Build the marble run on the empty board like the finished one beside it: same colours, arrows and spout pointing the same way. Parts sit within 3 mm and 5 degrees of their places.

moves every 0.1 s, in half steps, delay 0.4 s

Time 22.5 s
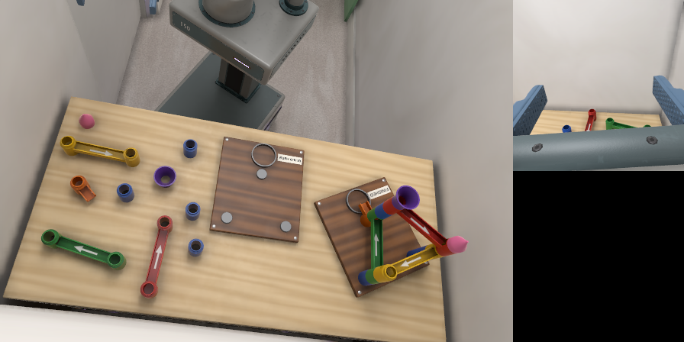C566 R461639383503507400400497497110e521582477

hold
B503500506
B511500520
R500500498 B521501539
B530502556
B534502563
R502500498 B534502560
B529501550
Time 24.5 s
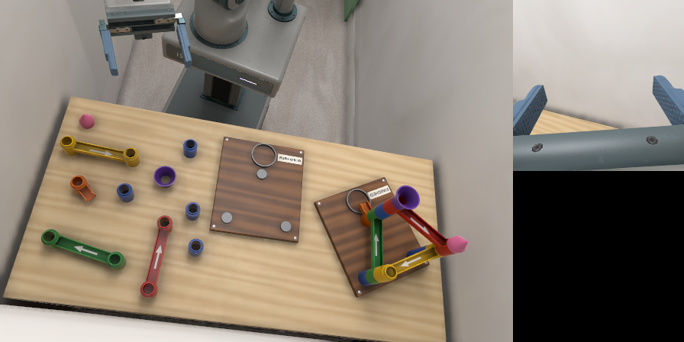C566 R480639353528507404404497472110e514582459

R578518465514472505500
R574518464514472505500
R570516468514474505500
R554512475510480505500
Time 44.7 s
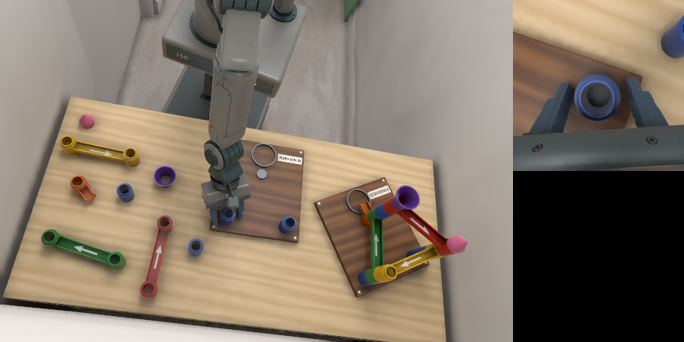C566 R524746317514589456405499469056e515613380

R498446502500502500500
R488418501500508500500
R476410503500516500500
R462426504500526500500
R453456507502534500500
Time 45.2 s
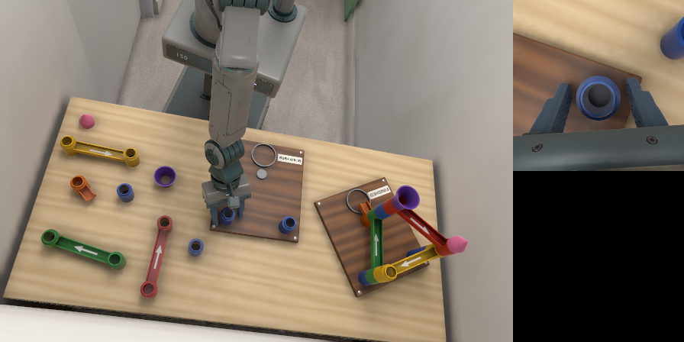C566 R524743317514589456405499469056e514612380

R450484505502538500500
R446498505502538500500
R446502505500538500500
R446502507500538500500
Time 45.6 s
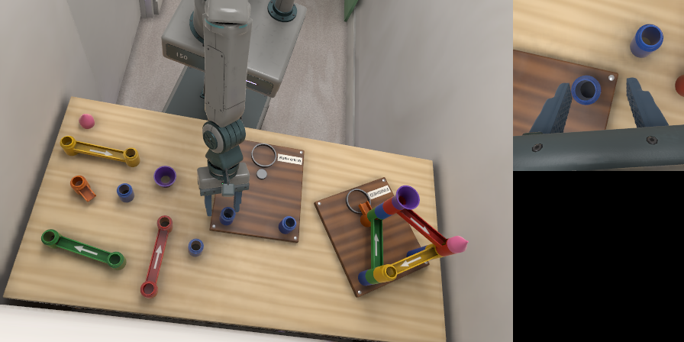C566 R518727318507589455402499483056e508602392

R447502507502538500500
R445504509502540500500
R446504507502540500500
R447504507502538500500e504506492
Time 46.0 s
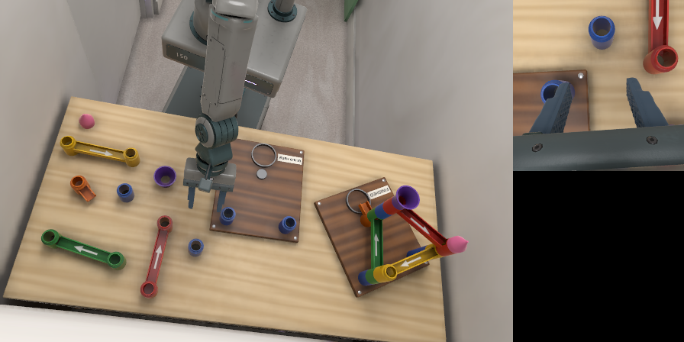C566 R507726319495589455400499510056e513600394

R447502507500538500500e496506492
R445502509500538500500e496506492
R447504509500538498500
R447504509502538498500
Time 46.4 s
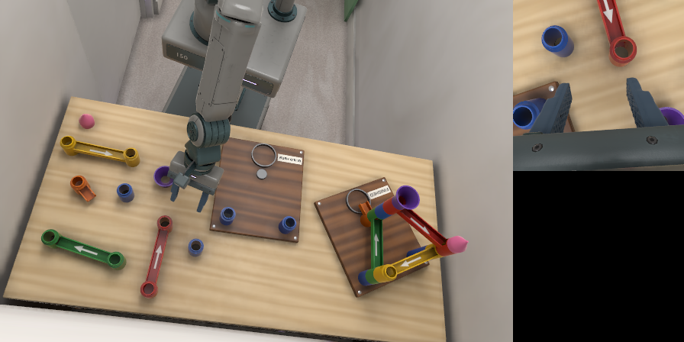C566 R496727321483590460407499537056e518601393

R447504511502540500500
R449502509500540500500
R449502511500538500500e481508489
R447502511500538498500e469506490
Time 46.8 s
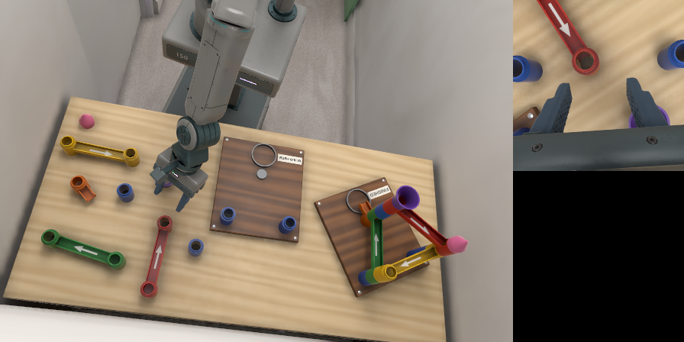C566 R485728323474590466421500561056e516602392

R445504511500538498500e469508488
R449504509502538498500e473512488
R449504511502538500500e471512488
R449502511500538500500e467510490
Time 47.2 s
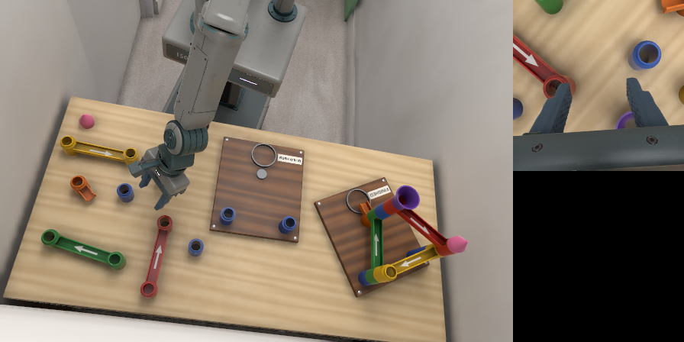C566 R474728325465590475441500581056e514604389

R449502513500538498500e462510492
R449504511500538498500e460512492
R449504511500538498500e465514490
R451502511500538500500e465514490
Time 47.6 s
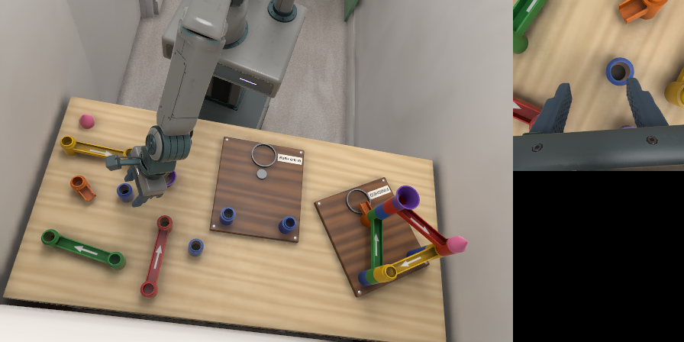C566 R463729328461591486465500594056e507606387

R451502511500538500500e458516492
R451504511500538498500e454516493
R451504511500538498500e452518495
R451504511500538498500e452518497
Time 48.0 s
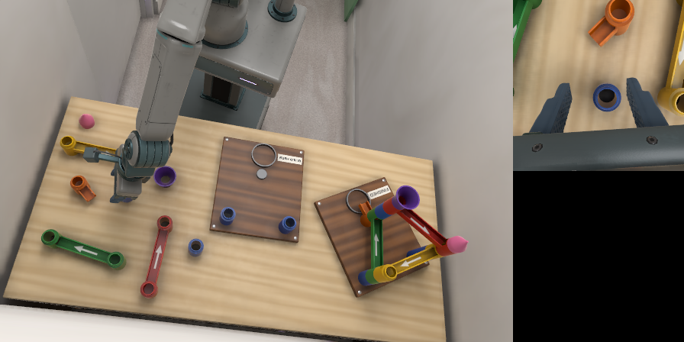C566 R453730330460591497493500600056e500608385

R451502511500538500500e450520499
R451502511500538500500e450520499
R453504511498538498500e450522501
R455504509498536498500e452522501
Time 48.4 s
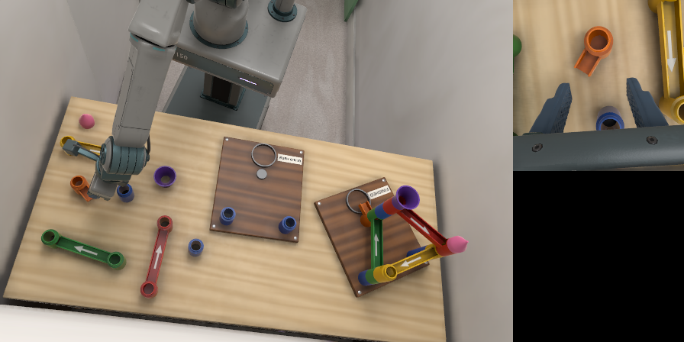C566 R443731332461592508520500598056e490612384

R463502508500528500500e462520502
R474500506500520500500e472514502
R488502503500512500500
R496500500
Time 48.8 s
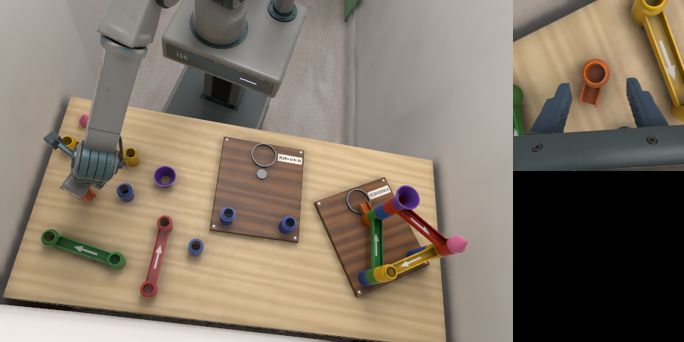C566 R433731335466592518546500589056e480616384

hold
hold
R502520502
R504544502500502500500
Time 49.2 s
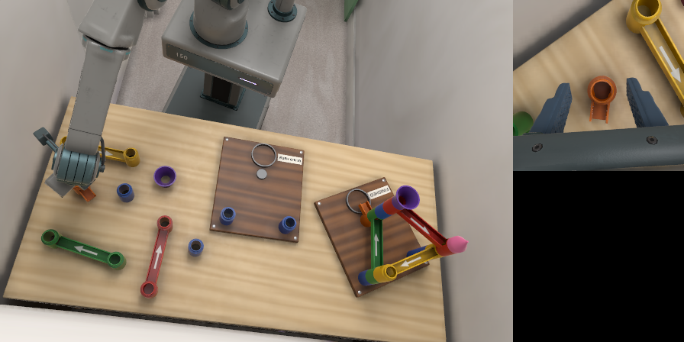C566 R428732336469592522557500582056e474619384

R504564500
R500570498
R500564500
R500548500
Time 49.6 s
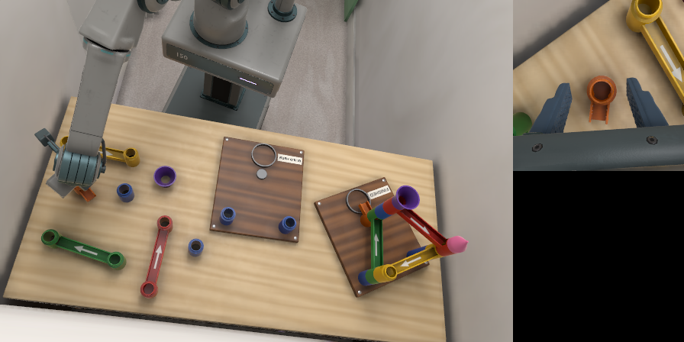C566 R429734336468592522558500582056e474620384

R500524500
R500508500
hold
R500500500
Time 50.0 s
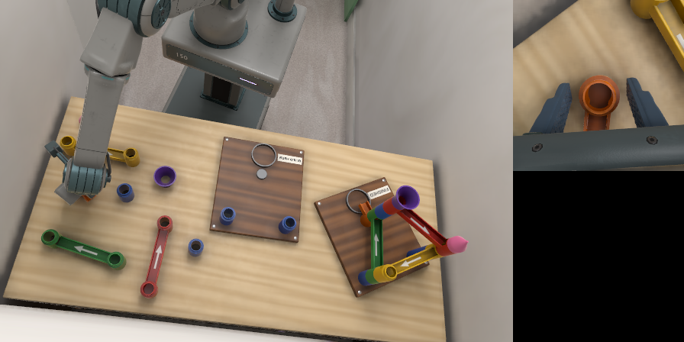C566 R429748336469592523558500581056e472628378

R500500500500500500476
hold
hold
hold
hold
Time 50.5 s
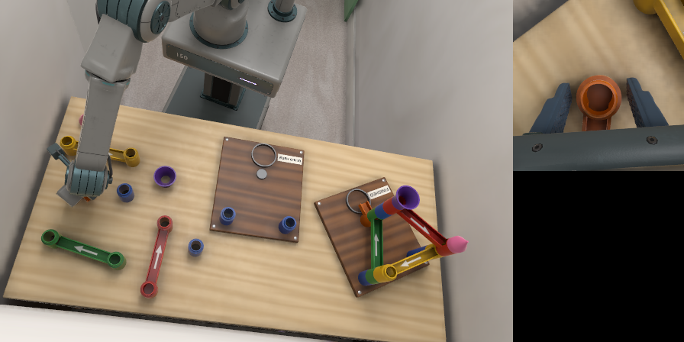C566 R429750336468592523558500581056e472630377

R500500500500500500493
R500500500500500500504
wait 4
R500474500500500500490
R502444502500498500500
R514418505500490500500
R530414508500480500500
R546434509500470500500
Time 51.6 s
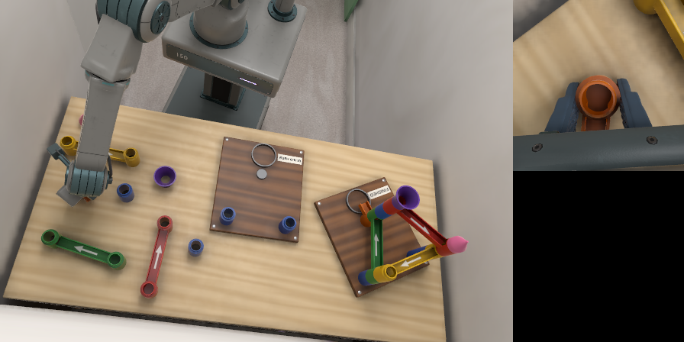C566 R429750336468592523558500581037e472630377

R554462509500464500500
R558488509502462500500
R558498509502462500500
R560504510500462500500
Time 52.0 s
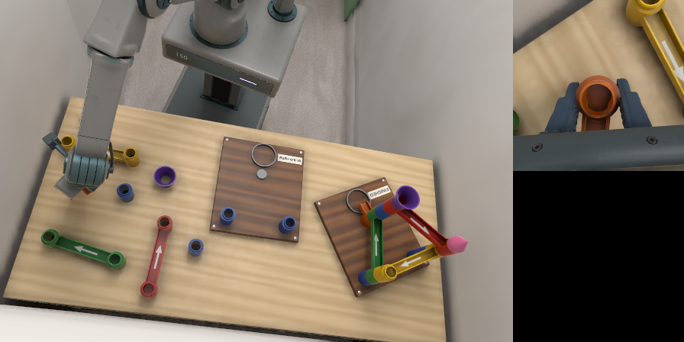C566 R432735337467592520552500585036e475619383

R560504510500462500500
R560504510500462500500
R560504510500462498500
R560504510500462498500
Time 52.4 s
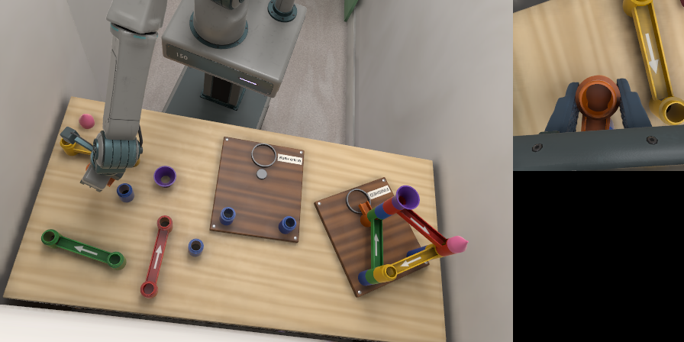C566 R443731338463592511528500596036e482610388

R560504510500462500500
R560504510500460500500
R559504512500460500500
R559504512500462500500
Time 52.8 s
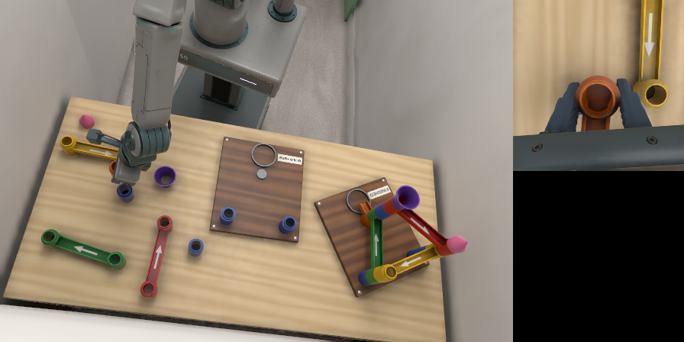C566 R456732340461592500500500600036e489605391

R562504510500462500500
R562504510500462500500
R561506512500462500500
R561506512500462500500
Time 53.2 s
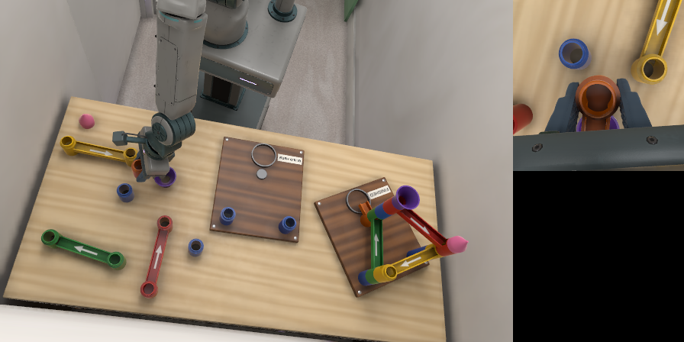C566 R468732342463592489472500596036e496602393

R564504510500460500500
R562504510500460500500
R562504510500462500500
R562504510500462500500
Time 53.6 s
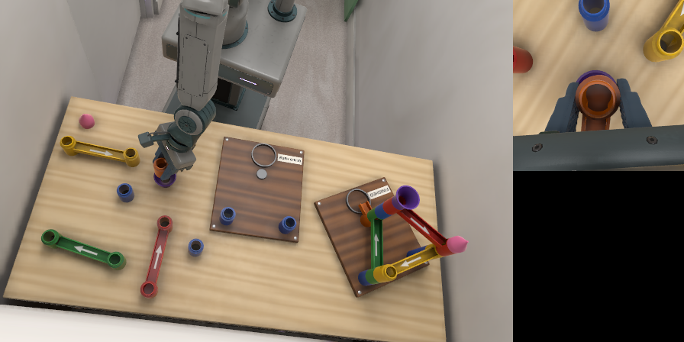C566 R481733344467592479447500585036e503600395

R562504510500462500500
R564504510500460498500
R563504512500460498500
R563502512500462500500
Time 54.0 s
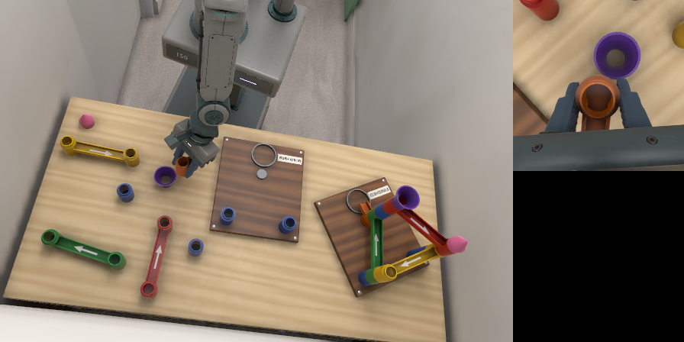C566 R494734346474592471425500566036e509598397

R563504512500462500500
R563504512500460500500
R561504512500460500500
R561504512500462500500
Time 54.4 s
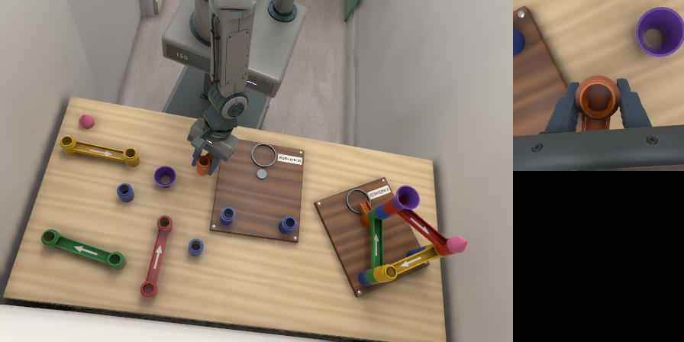C566 R507735348483592465410500543036e509598397

R559504512500464500500
R550502509500470500500
R536502508500478500500
R518502505
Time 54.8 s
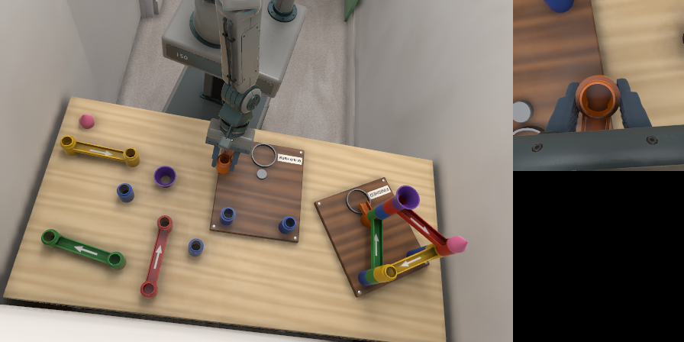C566 R520736350494592461401500516036e509598397

R506500502500496498500
hold
R498500500500500500500
hold
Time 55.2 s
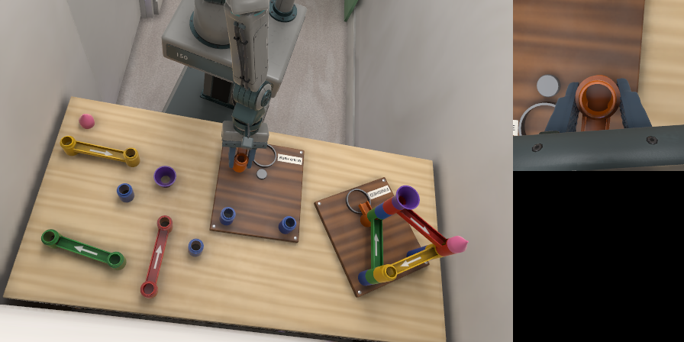C566 R531737352502592461400499494036e510599396

hold
R522500497
R543502493
R557506491
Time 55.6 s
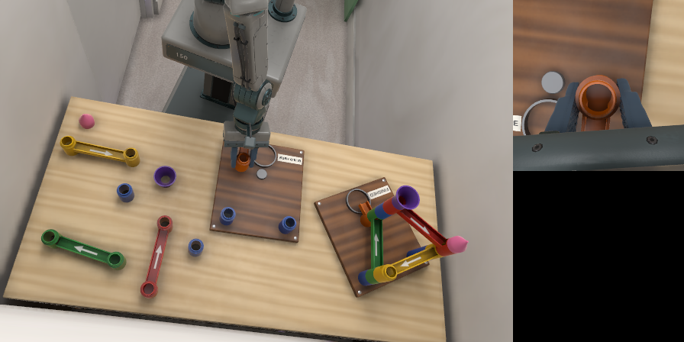C566 R532737353503592461400500492036e510599396

R554508493500498500500
R546510495
R538514494
R524520495
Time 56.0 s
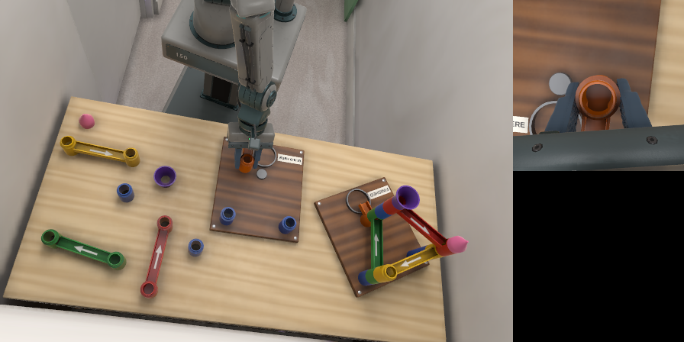C566 R536737352503592461400500492036e513599395

R512522497
R504518500
R500516500
R498514500
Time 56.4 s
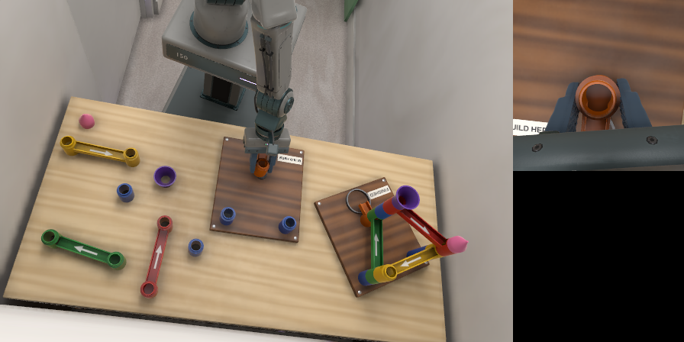C566 R546739350503592461400500491036e520602392

R498512500
R500510500
R500508500
hold
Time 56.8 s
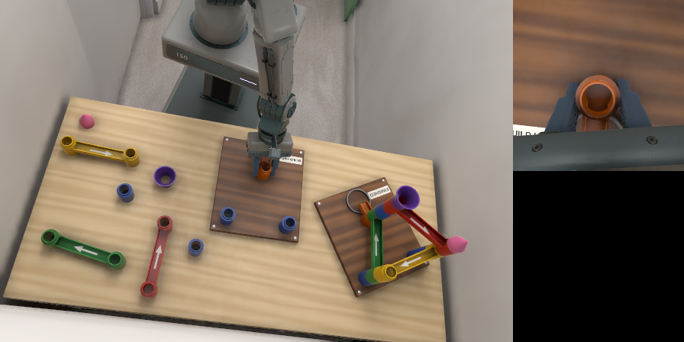C566 R547744350503592461400500491036e521606388

R500504500
R500504500502500500500
hold
hold
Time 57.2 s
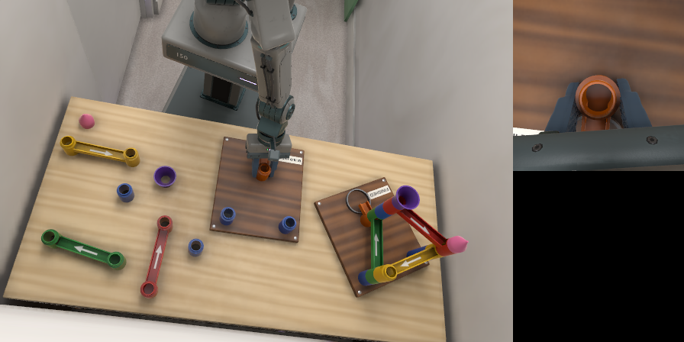C566 R547745350503592461400500491036e520607386

R500504500500500500519
hold
hold
hold
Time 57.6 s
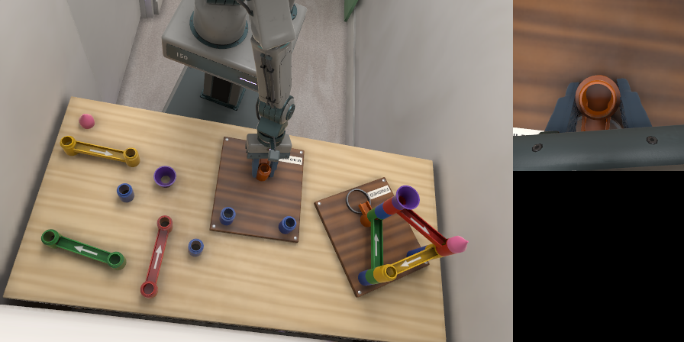C566 R547745350503592461400500491036e520607386

hold
R500500500
hold
hold
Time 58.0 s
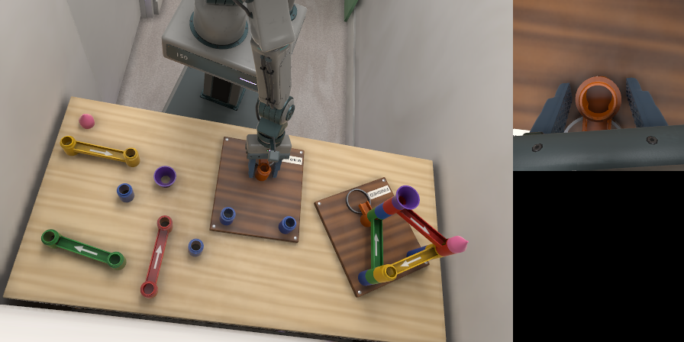C566 R547746350503592461400500491055e520608385

R500474500
R498448498e517454557
R487424485
R474420468498498500500
R455434441496498500500
R442460424494496500500
R435486414494496500500
